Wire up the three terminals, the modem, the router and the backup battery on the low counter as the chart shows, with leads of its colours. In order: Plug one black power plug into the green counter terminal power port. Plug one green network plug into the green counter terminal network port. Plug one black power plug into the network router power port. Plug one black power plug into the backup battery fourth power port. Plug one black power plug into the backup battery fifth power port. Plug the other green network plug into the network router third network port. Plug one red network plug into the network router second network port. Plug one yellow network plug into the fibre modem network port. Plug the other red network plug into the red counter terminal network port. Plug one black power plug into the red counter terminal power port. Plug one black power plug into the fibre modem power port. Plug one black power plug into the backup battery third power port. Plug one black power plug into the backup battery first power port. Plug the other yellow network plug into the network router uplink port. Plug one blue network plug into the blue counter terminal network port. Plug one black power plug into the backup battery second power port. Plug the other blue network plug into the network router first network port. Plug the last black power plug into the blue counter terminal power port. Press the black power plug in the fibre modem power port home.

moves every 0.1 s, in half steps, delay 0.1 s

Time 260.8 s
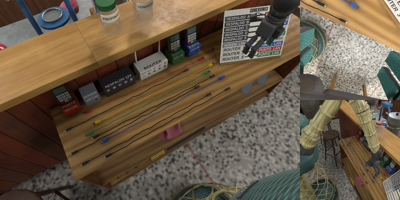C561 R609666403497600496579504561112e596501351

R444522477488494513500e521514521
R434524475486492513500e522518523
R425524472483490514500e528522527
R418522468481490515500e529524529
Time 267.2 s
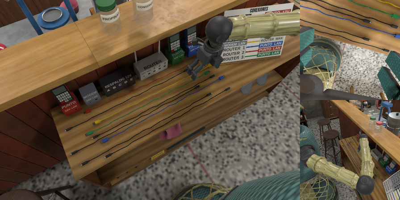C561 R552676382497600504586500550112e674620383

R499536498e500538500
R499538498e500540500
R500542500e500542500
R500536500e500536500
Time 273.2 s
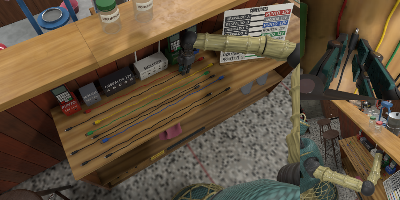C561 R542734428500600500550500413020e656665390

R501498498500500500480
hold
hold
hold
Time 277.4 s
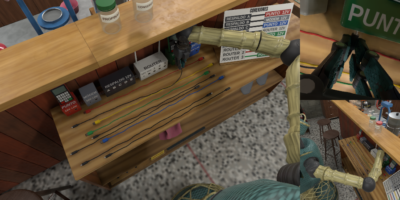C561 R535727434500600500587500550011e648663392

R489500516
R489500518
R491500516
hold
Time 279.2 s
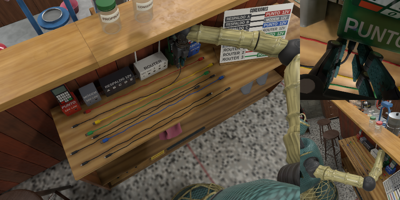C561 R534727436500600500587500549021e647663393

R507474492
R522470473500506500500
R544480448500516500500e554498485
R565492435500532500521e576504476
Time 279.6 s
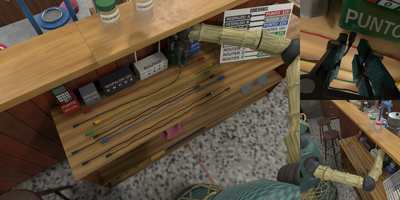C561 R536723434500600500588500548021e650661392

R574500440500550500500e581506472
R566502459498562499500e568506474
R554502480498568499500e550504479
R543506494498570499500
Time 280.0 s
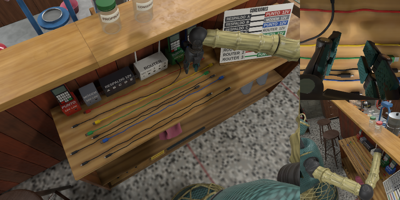C561 R551722422499600501599501516042e666662386

R540504499498570499500
R540502499499570498500
R542502500499570498500e532506484
R538504499500566500500e534512483
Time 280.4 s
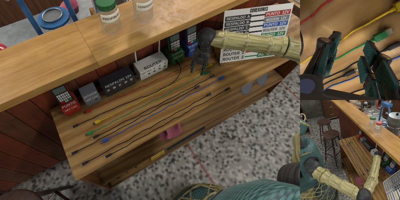C561 R560723422500600500593500463042e674662383

R536504498500560500500
R530502498500552500500
R525502499501544498500
R519500499501534498500
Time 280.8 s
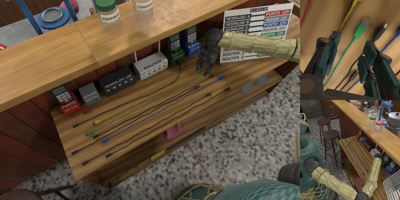C561 R568724422500600500566500425042e681663379

R513500500500522500500
R506500500500512500500
R502500499500506500500
hold
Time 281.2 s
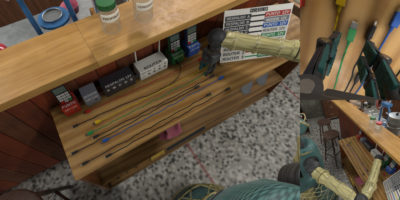C561 R571724422500600500551500414042e684663378

hold
R498510501500500500481
R495524503
R497534503
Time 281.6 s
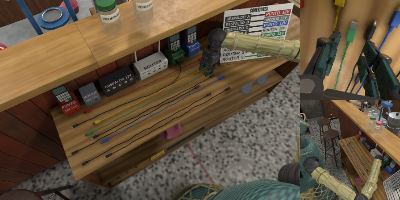C561 R571725422500600500550500413038e684663378

R498536501
R500528500e498512501
R500518500e498512501
R500508500
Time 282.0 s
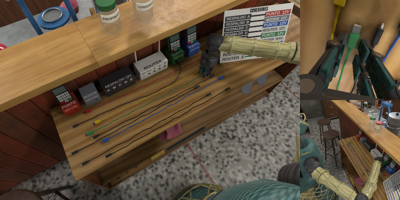C561 R571733422500600500550500413023e683665378

R498502499
R499500498
R499500498500500500477
hold
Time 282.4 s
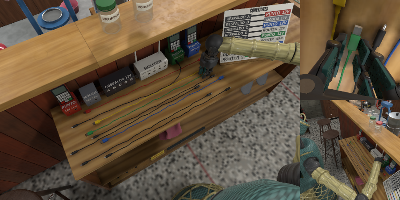C561 R571734423500600500550500413023e683666378

hold
R500498500
hold
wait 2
R498482499
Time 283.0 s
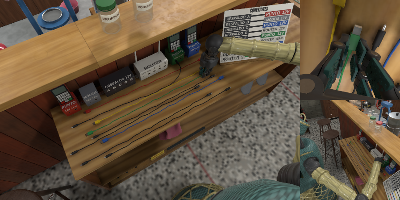C561 R571734423500600500550500413014e683666378

R496466499500496500500
R492466500500478500500
R485474502501460498500
R480484505501448498500
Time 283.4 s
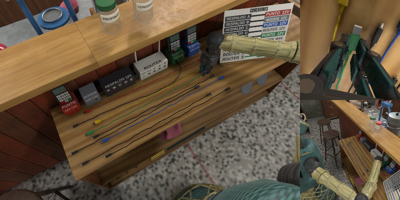C561 R570729423499600500556500417014e682664378

R476490503500440500500e478502512
R476492503500438500500e478504512
R476492503500438500500e480498511
R476490503499436502500e483496510
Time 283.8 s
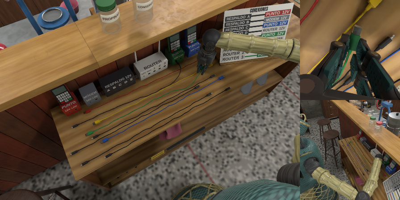C561 R566727424500600500586500449014e678664381

R476492503500436500500e483502510
R478494504500436500500
R476494503500436500500
R476490503500438500500
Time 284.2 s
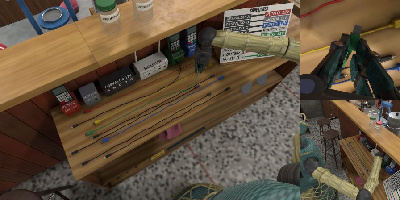C561 R561725425500600500600500495014e674663383

R476492505500440500500
R468500518500448500500e466504515
R460508530500458500500
R460514536500474500500
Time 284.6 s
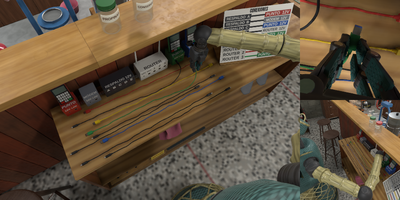C561 R555724427500600500592500539014e668662386

R465512536502488501500
R476510526
R484508518
R491504510
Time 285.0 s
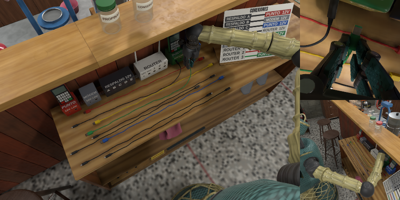C561 R547727434501600500586500550014e659662389

hold
hold
hold
R491498504
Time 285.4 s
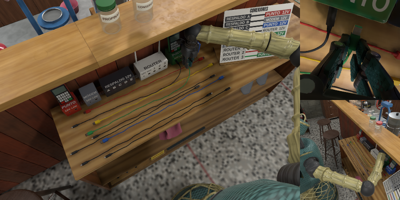C561 R546727436500600500586500550014e657662390

R483498510502498501500e484504506
R484498512e484506506
R488500513
R489500516
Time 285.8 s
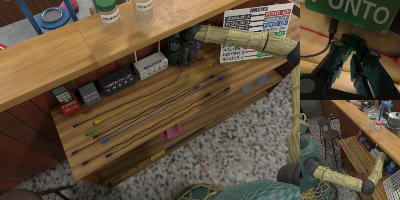C561 R544727437500600501586500551014e655663391

R489498516
R489498516
R491498516
R492500514
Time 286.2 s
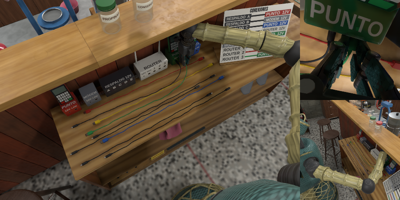C561 R542727440501600500586500551014e652663391

hold
hold
R498500501
R501500496
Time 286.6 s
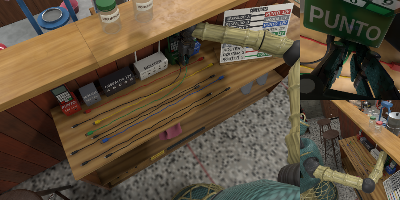C561 R542727441501600500586500551014e651663392

R502498494
hold
R499498496
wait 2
R499498496498500499510
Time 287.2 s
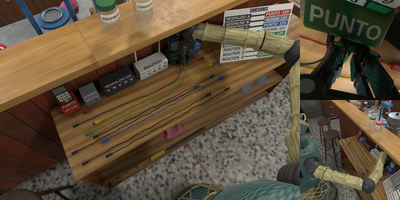C561 R542727441500600501586499551014e652662391

R499498498498500499509
hold
R501496498
R504482495
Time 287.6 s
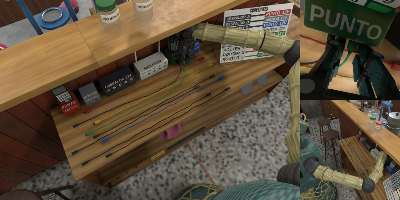C561 R542727441500600500586500551023e652662391

R508470486500502500500e514496496
R528474462500510500500e541502487
R548488441500520500519
R562496431500534500500
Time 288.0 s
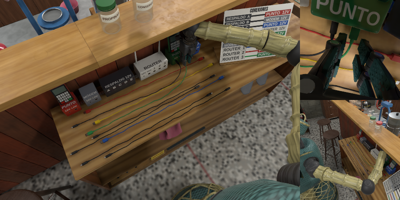C561 R545723437500600500588500548023e656662390

R566500430498548499500
R556502450498558499500e562508472
R546502472498564499500e546508478
R538504484498566499500e534506483
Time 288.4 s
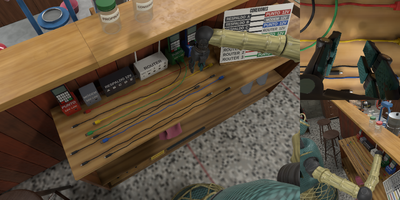C561 R558722424500600501599500516042e672662384

R535502487498566499500e537504482
R537502486498566499500e535502481
R537502486500566500500e533502480
R536504485500566500500e533504480
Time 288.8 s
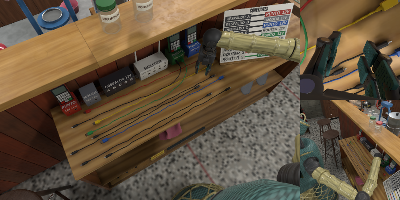C561 R567723420500600500594500466042e680663380

R535504487500564500500e533506480
R532502489498558499500
R529502488498552499500
R524502490501544498500
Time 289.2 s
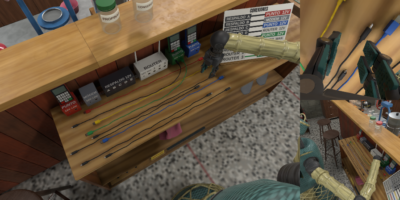C561 R575724418500600500567500426042e688663375

R519500493501534498500
R512500495500524500500
R507500496500516500500
R503500497500508500500
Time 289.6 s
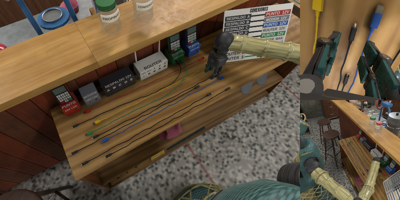C561 R579725416500600500545500411042e691663373

hold
hold
R499512502500494500478
R498524501500490500500
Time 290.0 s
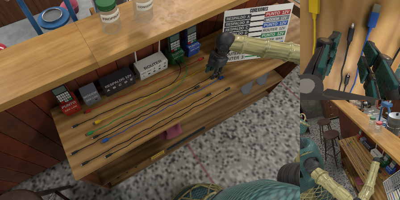C561 R579725416500600500542500409042e692664372

R498532501500488500500
R498534501500490500500
R498528499
R499518498500498500500
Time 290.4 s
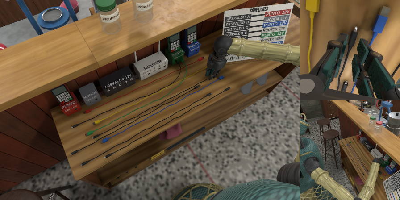C561 R579732417500600500548500413020e691665373

R501508498
hold
hold
R498500499500500500480
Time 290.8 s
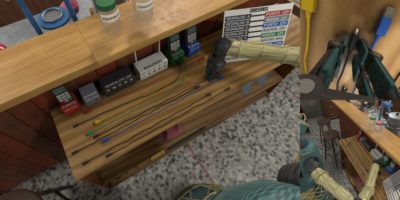C561 R579734417500600500549500413020e691665373

Re499508502
hold
hold
hold
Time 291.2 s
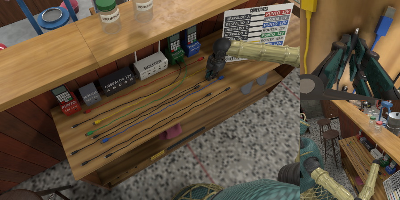C561 R579734417500600499549500413011e691666373

hold
R499482498
R493464496500496500500
R470452489500486500500
R445446480500474500500
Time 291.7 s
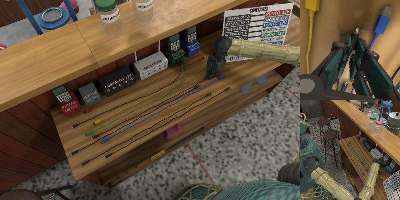C561 R579731416500600500550500414011e691665373

R423446471501464498500
R409448463501456498500e432482541
R400458456500450500500e423488542
R398468451499446502500e417486541
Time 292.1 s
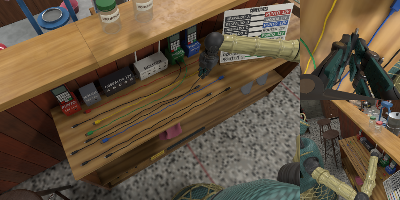C561 R563719410500600500571500430011e680661380

R397482447499444502500e416486538
R398494443500444500500e408488536
R397500447500442500500e407492533
R394506457499440502500e399500531
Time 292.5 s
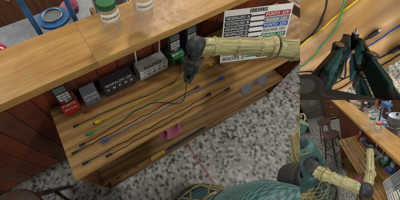C561 R541715399501600500594500465011e661658388

R395514476499438502500e400504527
R398522493499436502500e398508522
R402526509499436502500e401508517
R405528518499440502500e407508512
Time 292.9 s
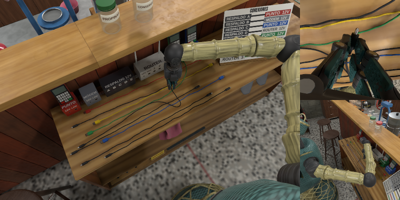C561 R518718393501600500599499512011e638658394

R415528527501454502500e414512508
R425528535501468502500e432518505
R443524538501482502500e445516503
R458520536502492501500e458508500
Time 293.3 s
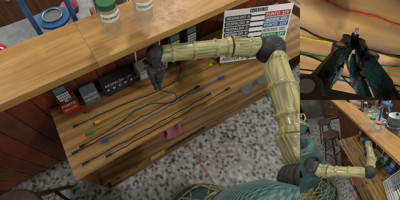C561 R499724398500600499588500547011e619661396

R471512527e471506500
R482508520
R492504512
hold
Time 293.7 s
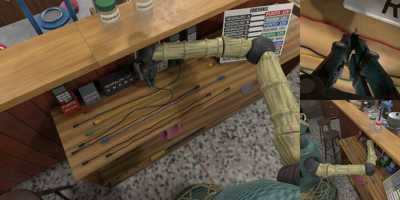C561 R491727404500600499586500551011e611663396

hold
hold
R493498504
R487498509502498501500
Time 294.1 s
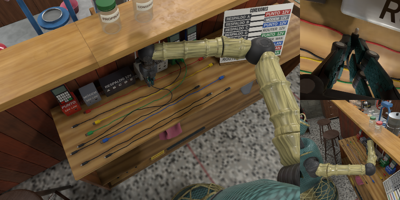C561 R491727404500600500586500550011e611663396

R486500513
R488500513
R492498514
R492498514
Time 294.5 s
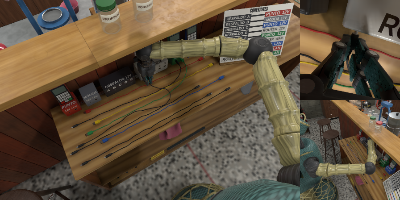C561 R488727407500600500586500551011e608662396

R491500516e492506500
R491500516e492506500
R492500514
hold
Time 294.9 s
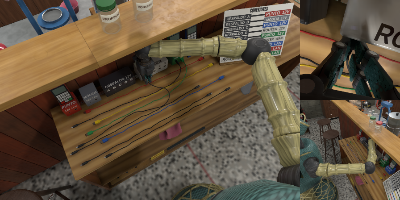C561 R487727409500600500586500551011e606663396

hold
R499500502
R501500496
hold
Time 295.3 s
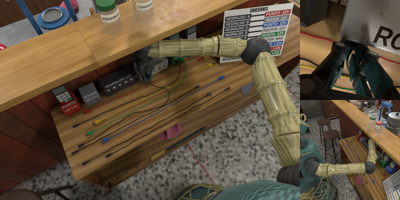C561 R487727409500600500586500551011e607663396

R501498496
hold
hold
R501498496500500500510
hold
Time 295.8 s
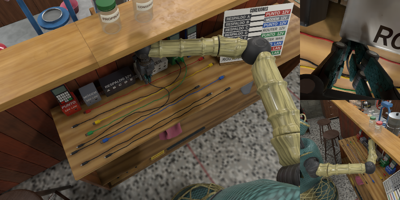C561 R487727409500600501586500551011e607662396

R501498498
hold
hold
hold
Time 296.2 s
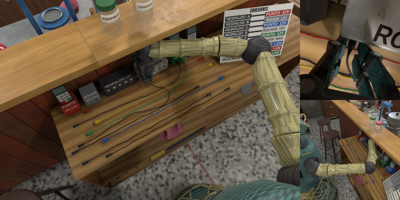C561 R487727409500600501586500551021e607662396

R501492496
R503476490
R506470471500494500500e510494501
R515480442498486499500
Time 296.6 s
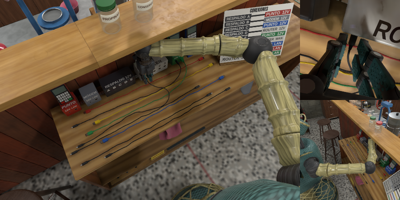C561 R488724407500600501586500552021e608661396

R514490415498478499521
R507488396500472500500e506494500
R493478388500466500500e488492499
R477472387498462499500e468486497
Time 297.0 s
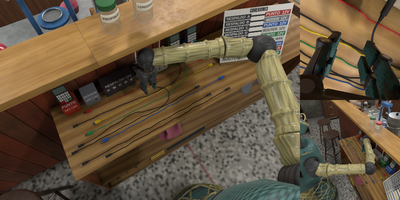C561 R490721388499600501575500566042e611660396

R458470394498460499500e445484495
R442476400499458498500e421490492
R426484412499458498500e408490488
R412492424498458499500e397496482
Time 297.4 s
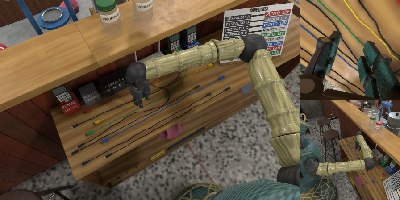C561 R480715365500600501551499586042e600657395

R403496434498460499500e392504477
R397498439499460502500e392502471
R396500441499460502500e394502465
R398498441499462502500e393500459
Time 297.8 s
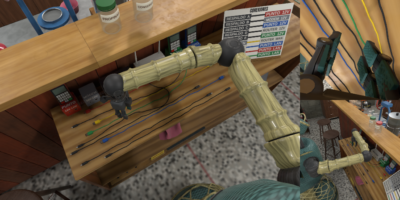C561 R459714351500600500522500598042e576656390

R398500441499462502500e396502455
R398502441501460502500e396504449
R399508439501460502500e401510446
R403518439501460502500e403512440
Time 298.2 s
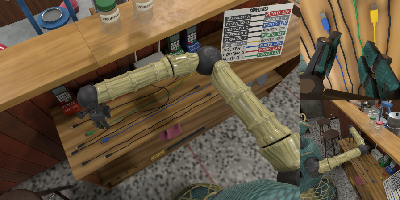C561 R436715338501600500492500600042e553657379

R410522443501464502500e413514441
R421530448499468502500e423522444
R433528458499472502500e437514451
R448528464501476502500e450518458
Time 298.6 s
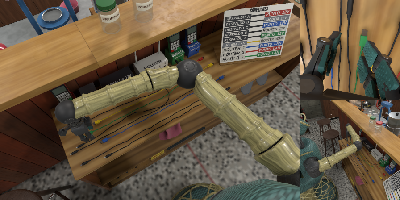C561 R418720325501600499466501594042e533660366

R462518474501482502500e463514468
R474512482501488502500
R484508491501494502500
hold
